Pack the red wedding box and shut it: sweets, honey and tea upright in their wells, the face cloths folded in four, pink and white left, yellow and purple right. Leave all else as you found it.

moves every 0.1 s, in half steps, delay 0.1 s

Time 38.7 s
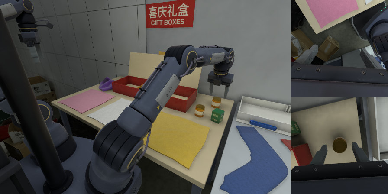C525 R602589439517597519575500434064e532525378 L370533433500600500543500410110e354497359

R499540498
R499528498
R499516498
R499506498
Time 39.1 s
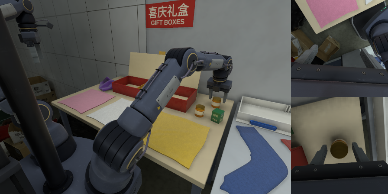C525 R602597439517597519575500434064e533526379 L370533433500600500543500410110e354497359

hold
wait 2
R499498498500502500468
hold
hold
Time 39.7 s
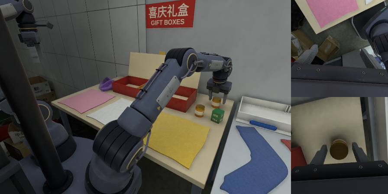C525 R602598439517597519574500433064e533527379 L370533433500600500543500410110e354497359

hold
hold
hold
hold
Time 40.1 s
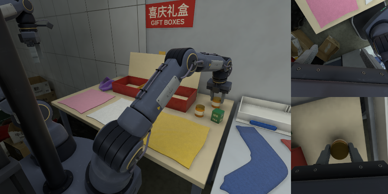C525 R602598439517597518574500433044e533527379 L370533433500600500543500410110e354497359

hold
R499488498
R499474498
R499452498
R497436497502498499500
R486430493
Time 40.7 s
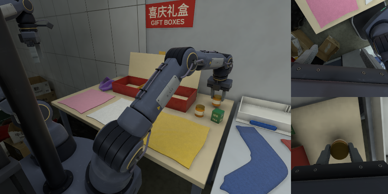C525 R602591439517597519574500433044e532524378 L370533433500600500543500410110e354497359

R472430491500494500500
R450434487500490500500
R433440484500486500500
R420454493500482500500
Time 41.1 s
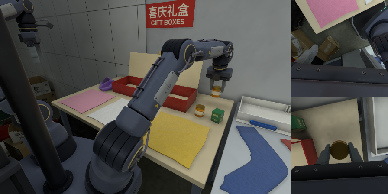C525 R595576437516597520578500437044e525513372 L370533433500600500543500410110e354497359

R415470506498476501500e453456479
R409482522498472501500e457468489
R407492533498470501500
R407498538500468500500
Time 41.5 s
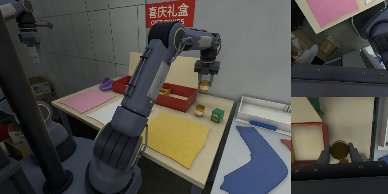C525 R578571438513597522587499451044e517506368 L370533433500600500543500410110e354497360

R404500539500466500500
R405498539500466500500
R402496540501466502500
R404498539501468502500
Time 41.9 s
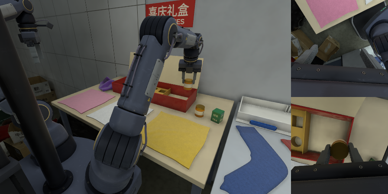C525 R555571448507597524597499477044e510502367 L370533433500600500543500410110e354497360

R405498539500468500500
R403498538500466500500
R406498536500466500500
R411500536500468500500
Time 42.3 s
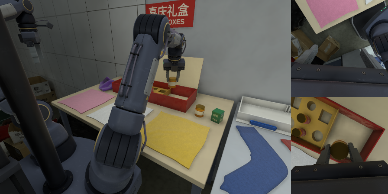C525 R534571456500597525600499501044e506502370 L370533433500600500543500410110e354497360

R415504534500472500500
R436516524501478502500
R456528515501484502500
R479540507
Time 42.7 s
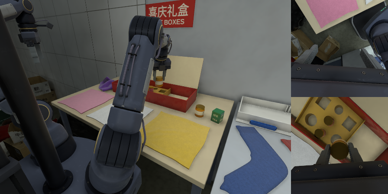C525 R518574463495597525598500521044e503503374 L370533433500600500543500410110e354497360

R492546501e492506512
R499550498
R501544497
R503534497
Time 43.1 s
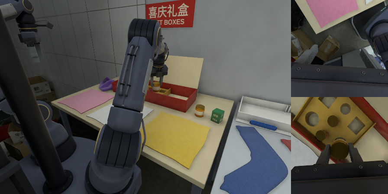C525 R516583464495597525597500523044e502505376 L370533433500600500543500410110e354497359

R501520497
R499508498
hold
hold
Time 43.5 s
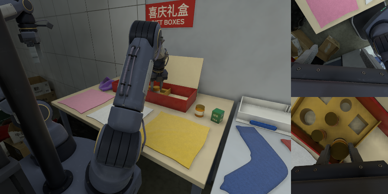C525 R516588464495597525597500523044e502506377 L370533433500600500543500410110e354497359

hold
R500498500
R498500501
R498504501
R500504500
R501504497
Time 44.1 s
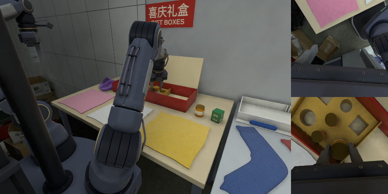C525 R516589464495597525597500523044e502506378 L370533433500600500543500410110e354497359

R501504497
R501504497
R499504498
R499506498
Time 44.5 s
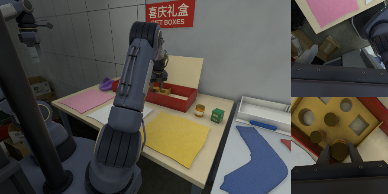C525 R516590464495597525597500523044e502506378 L370533433500600500543500410110e354497359

R499510498
R501510497
R501508497
R501508497
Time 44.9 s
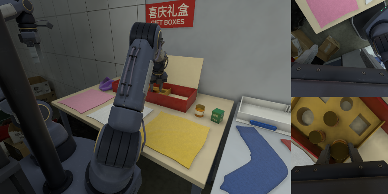C525 R516593464495597525597500523044e503507379 L370533433500600500543500410110e354497359

R501510497
R501510497
R500508500
R500504500
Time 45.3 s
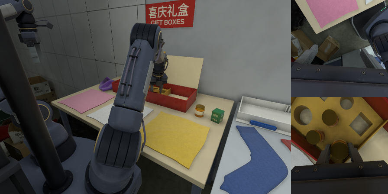C525 R516595464495597525597500523044e503508379 L370533433500600500543500410110e354497359

R501502497
R501500497502498499500
R499502498
hold
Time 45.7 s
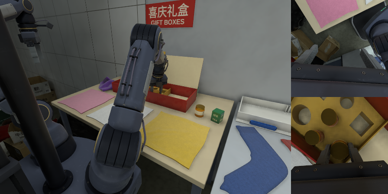C525 R516596464495597525597499523044e503508380 L370533433500600500543500410110e354497359

hold
R501498497
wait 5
R500498500500500500510
R500498500500500500509
hold
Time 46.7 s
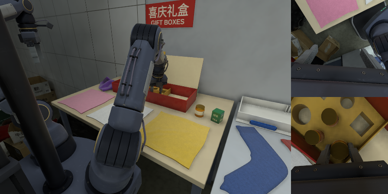C525 R516596464495597525597499523044e503508380 L370533433500600500543500410110e354497359

hold
hold
hold
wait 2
R501490497
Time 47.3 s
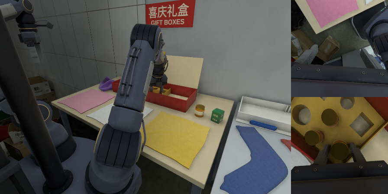C525 R516596464495597525597499523053e503508380 L370533433500600500543500410110e354497359

R501478497
R501460497
R501446497
R501432497
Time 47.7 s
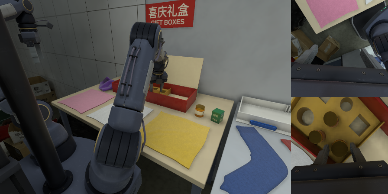C525 R516588464495597525597499523053e503506377 L370533433500600500543500410110e354497359

R502426495500502500500
R515430484500506500500
R531446471498512501503
R549468454496518502500
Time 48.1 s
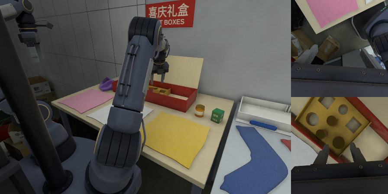C525 R520574461496597525598500519053e503502372 L370533433500600500543500410110e354497359

R563488441496524500505
R573498434496526500500
R574500431496526502500
R577500428496528502500
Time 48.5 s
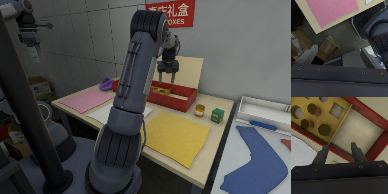C525 R535573448500597522600501500058e507499363 L370533433500600500543500410110e354497360

R574500431496528500504
R576502430494528501500
R576502430494528501500
R575502429496528500500e509496481
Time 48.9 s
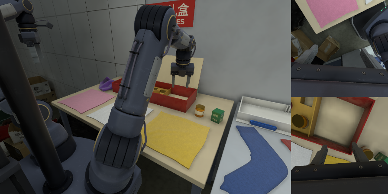C525 R551574433503598518598501479062e510498357 L370533433500600500543500410110e354497360

R573502429496528500503
R568506436496524500500
R559514447498520501500
R545530460498514501500
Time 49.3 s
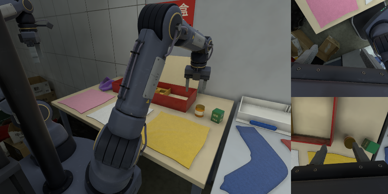C525 R566576420506599515592500461065e513498354 L370533433500600500543500410110e354497360

R530544473497508499500
R516552486
R507552492
R503546497
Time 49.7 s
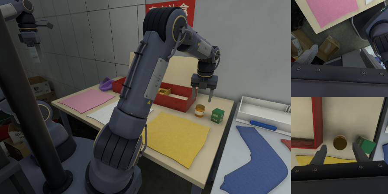C525 R571586416507599514591500458065e516500356 L370533433500600500543500410110e354497360

R501542497
R499542498
R499536498
R499526498
